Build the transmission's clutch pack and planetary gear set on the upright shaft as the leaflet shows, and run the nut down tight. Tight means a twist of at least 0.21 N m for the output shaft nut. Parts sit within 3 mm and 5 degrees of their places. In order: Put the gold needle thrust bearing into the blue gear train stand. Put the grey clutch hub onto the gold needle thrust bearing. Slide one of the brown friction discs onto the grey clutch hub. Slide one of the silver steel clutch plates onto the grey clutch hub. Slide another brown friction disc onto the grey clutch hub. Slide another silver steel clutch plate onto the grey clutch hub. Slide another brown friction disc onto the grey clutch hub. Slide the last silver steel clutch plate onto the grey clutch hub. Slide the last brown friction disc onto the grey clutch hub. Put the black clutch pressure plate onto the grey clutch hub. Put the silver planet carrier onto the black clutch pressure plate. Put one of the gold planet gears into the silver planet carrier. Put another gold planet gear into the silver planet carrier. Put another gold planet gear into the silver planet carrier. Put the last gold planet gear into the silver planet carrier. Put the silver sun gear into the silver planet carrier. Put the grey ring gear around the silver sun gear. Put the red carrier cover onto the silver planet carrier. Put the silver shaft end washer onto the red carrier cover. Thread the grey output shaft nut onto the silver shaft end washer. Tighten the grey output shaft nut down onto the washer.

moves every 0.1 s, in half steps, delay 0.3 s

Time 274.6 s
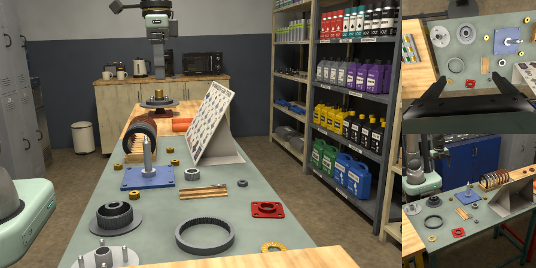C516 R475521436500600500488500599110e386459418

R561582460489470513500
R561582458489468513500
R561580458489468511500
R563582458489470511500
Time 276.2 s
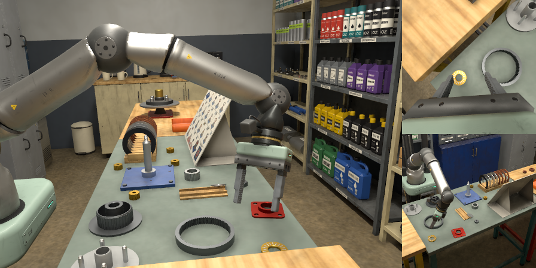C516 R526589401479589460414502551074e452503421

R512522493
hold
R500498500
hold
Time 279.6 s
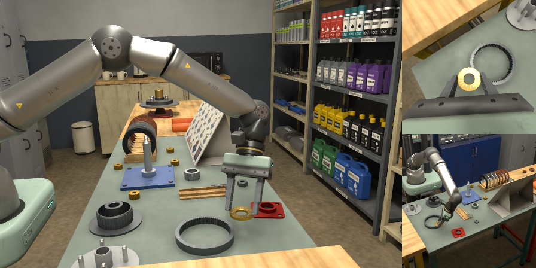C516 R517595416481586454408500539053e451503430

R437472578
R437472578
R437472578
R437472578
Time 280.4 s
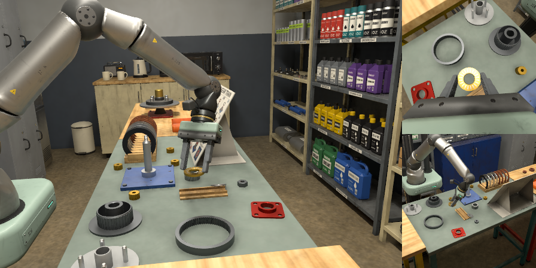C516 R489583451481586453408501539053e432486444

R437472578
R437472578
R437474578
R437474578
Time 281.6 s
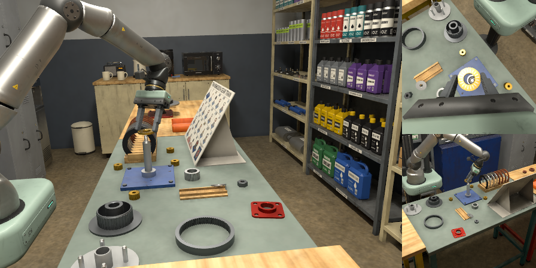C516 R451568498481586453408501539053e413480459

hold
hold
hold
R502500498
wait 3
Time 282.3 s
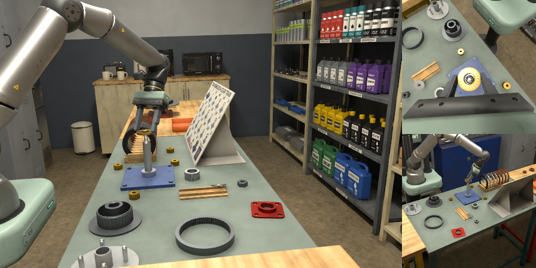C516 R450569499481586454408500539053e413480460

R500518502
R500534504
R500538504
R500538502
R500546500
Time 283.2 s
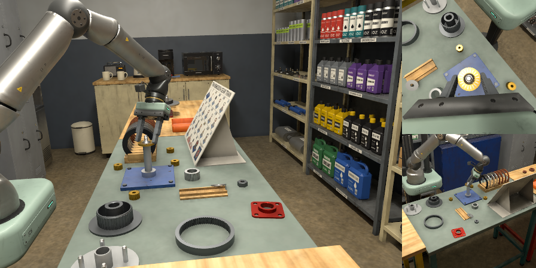C516 R451580499480586453408500539053e416484463

R500562500
R500548500
R500530500
R500514500
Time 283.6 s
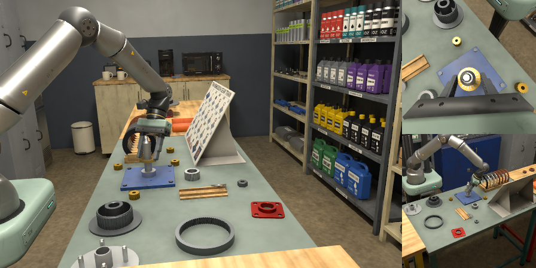C516 R451594499480586453408500539053e420490467

R500504500
hold
hold
R500504500500500500517
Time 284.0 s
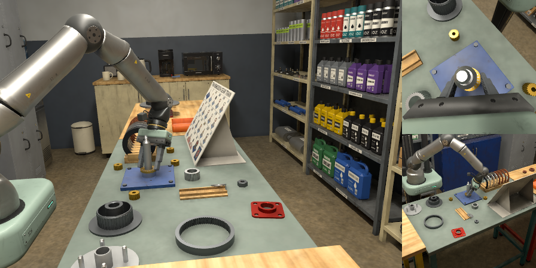C516 R451601499481586453408500539053e422493469

hold
R500502500
hold
R502486504
R503464510
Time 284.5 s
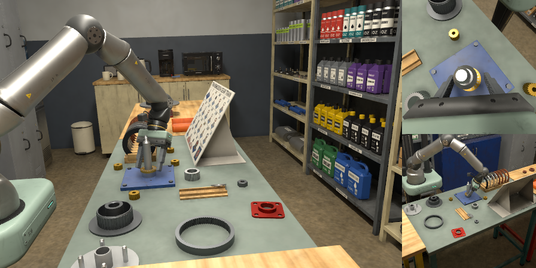C516 R451602499480586453408500539070e422494469

R507438514
R509414519
R508408506502504498488
R501418480504510496500
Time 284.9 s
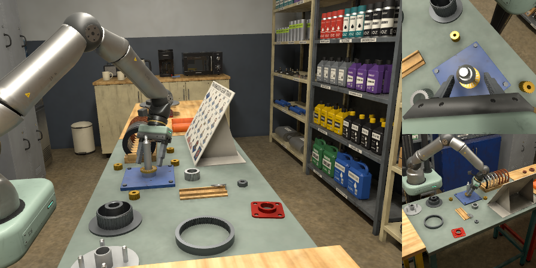C516 R451596501481586453408500539070e421493469

R495442446506514496500
R491468417508518494500
R486492403510520493500
R482508399510520493500
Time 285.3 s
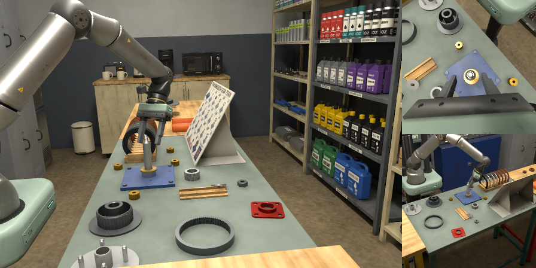C516 R452578499480588457410501544058e417485463

R482518399510520493500
R484522399508520492500
R484522397508520492500
R484522399510520493500
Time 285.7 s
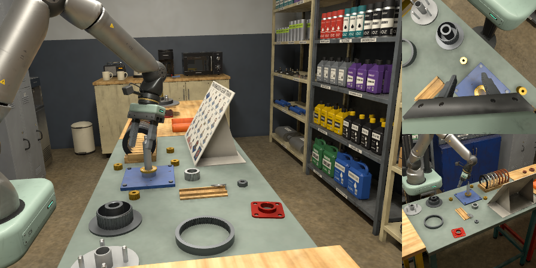C516 R449577478479592467418502556058e409472447

R484522399510520493500
R484524401508518492500
R484526403508518492500
R484526407508518492500
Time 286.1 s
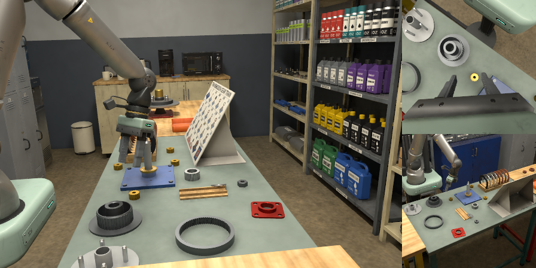C516 R445582455481595477427502569058e402465434

R489526423506514494500
R493524453504508496500
R497516480502504498500
R498508492
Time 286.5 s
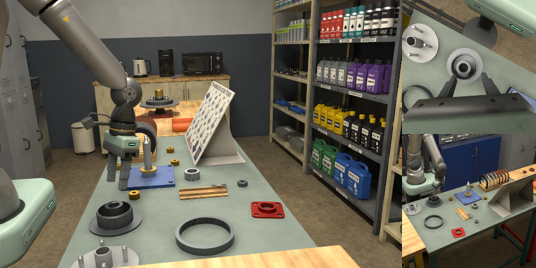C516 R441588434483598486438500578058e396462425

R500502498
hold
hold
R500512502
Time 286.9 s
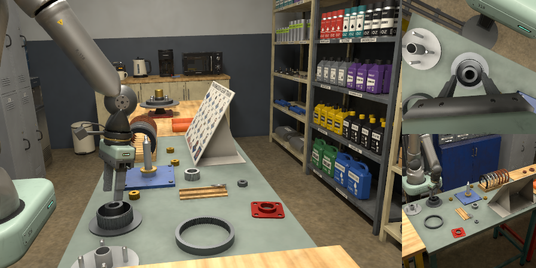C516 R441591430484598488440500580058e396462423

R498526502
R498536502
R498536500
R500526500
R500512500
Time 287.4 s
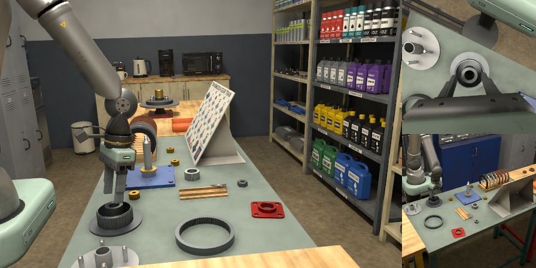C516 R441594430484598488440500580058e399463424

hold
hold
R500500500500500500460
R500500500500500500460
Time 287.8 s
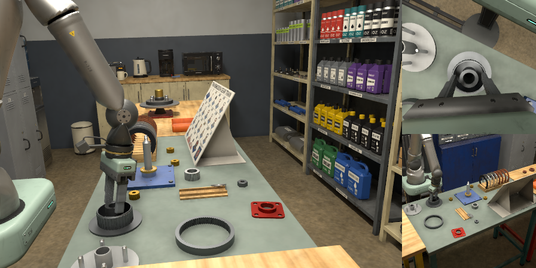C516 R441599430484598488440500580058e404465426

R500500500500500500460
R500500500500500500490
R500500500500500500490
R500500500500500500490
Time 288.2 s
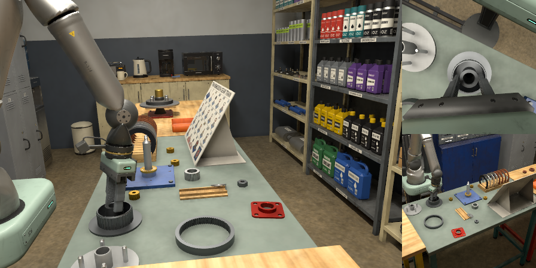C516 R441599430484598488440500580042e404465426

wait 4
R500476500
R500448504
R503418518
R508398537
R509400557
R510412573
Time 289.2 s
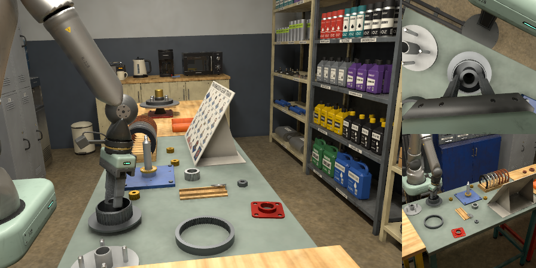C516 R440595431484598488440500580043e399463425

R513428585
R514438593
R514448599
R514454601
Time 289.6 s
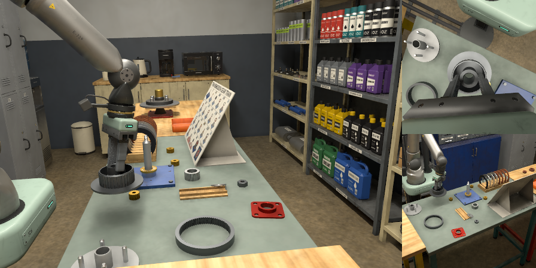C516 R442575442484598488440500580042e387459422

R514458603500500500500
R514460603
R516462603
R514466603e531520552
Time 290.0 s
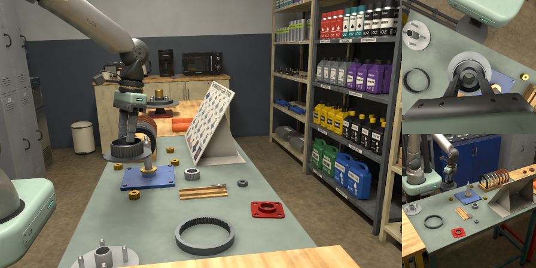C516 R445563463484598488440500580042e389460427

R514480601
R512494593
R510512561
R504524528
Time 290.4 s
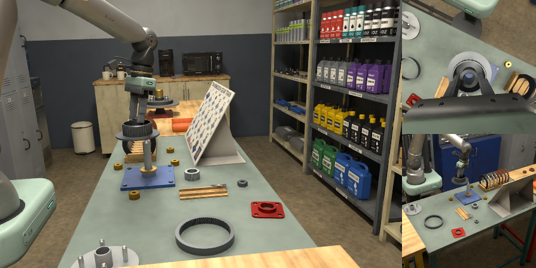C516 R448556486484598487440500580042e397464436

R500516508
hold
hold
hold
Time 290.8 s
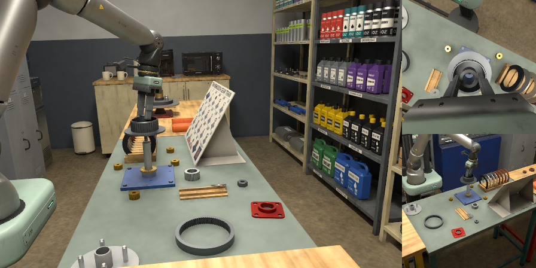C516 R450559500484598488440500580042e403469445

hold
R502512498
R502528500
R502534500
R500532500
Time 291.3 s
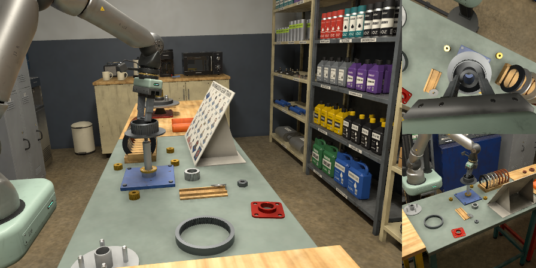C516 R450560500484598488440500580042e403469445

R500538500
R500546500
R500554500
R500556502
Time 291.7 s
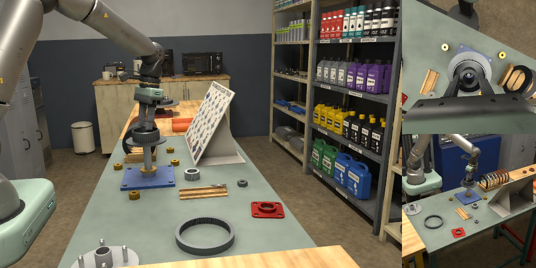C516 R451568500484598488440500580042e405470447

R500556502
R500552502
R502538502
R500524502
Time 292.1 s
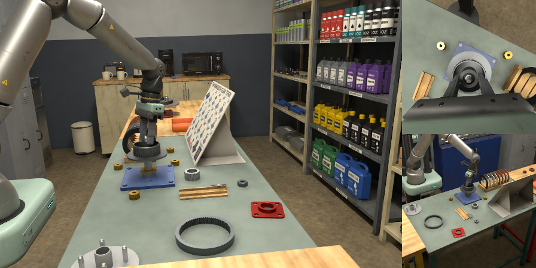C516 R451580500484598488440500580042e409474450

R500508502
hold
hold
R500502502500500500514
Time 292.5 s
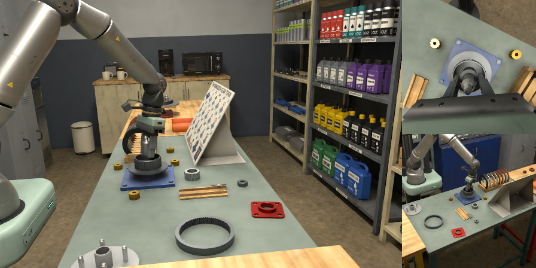C516 R451590500484598488440500580042e413477454

hold
R500502500
hold
R500490498
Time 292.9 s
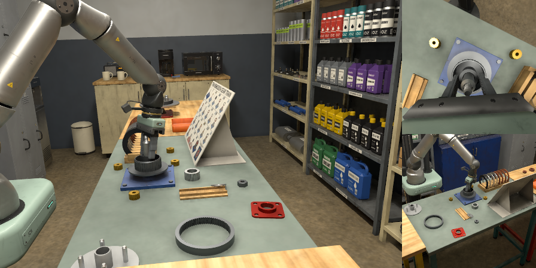C516 R451590500485598488440500580057e413477454

R502472500
R511454509
R531444522500502498500
R532446542502506494500
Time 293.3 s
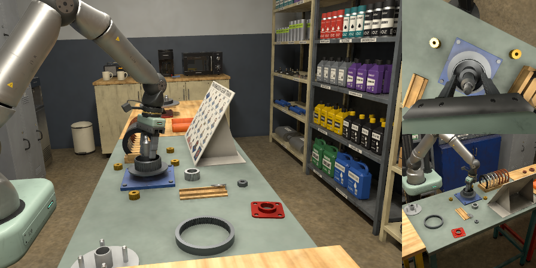C516 R451589500484598488440500580056e413477454

R512454563505510488500
R487464579509514485462
R467478586509516481500
R457488590509518477500
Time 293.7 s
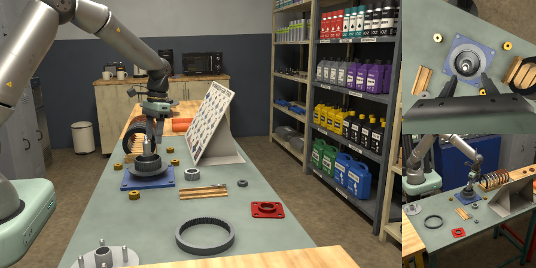C516 R456578507487599490442501582056e412476453

R452492591511518477500
R451494589511518479500
R451494589509518479500
R452496591509518479500
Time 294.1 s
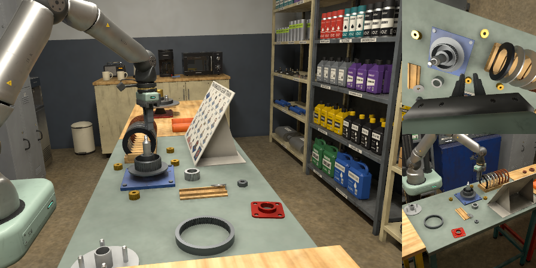C516 R449573526502600497454504588018e405475458

R453496589509518479500
R455498589509518479500
R454498591509518479500
R455500589507518478500
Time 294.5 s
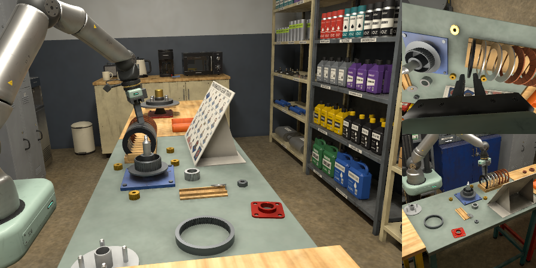C516 R438572546518598503467503594018e396477467

R455502587507518478500
R462506574507514482500
R473512552505510488500
R484510529502506492500
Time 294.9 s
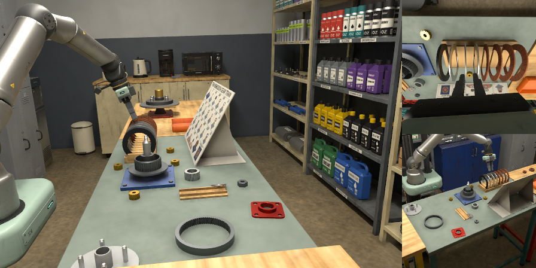C516 R428572566534594504481502598018e386485480

R493506514502502496500
hold
hold
hold
